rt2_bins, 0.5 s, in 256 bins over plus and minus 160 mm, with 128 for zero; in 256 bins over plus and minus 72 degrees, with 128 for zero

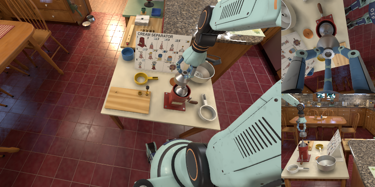R 361 -78 344, 0 1 -100, -40 92 1, 27, tips 0 -21 146, 19 11 146, -18 11 146. Base. Camera 36 200 795, 47 -7 -88, -15 -99 0

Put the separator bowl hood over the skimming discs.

0 120 106 82 128 128 128 233 128 128 128 128 128 128 128 128 128 128 128 128
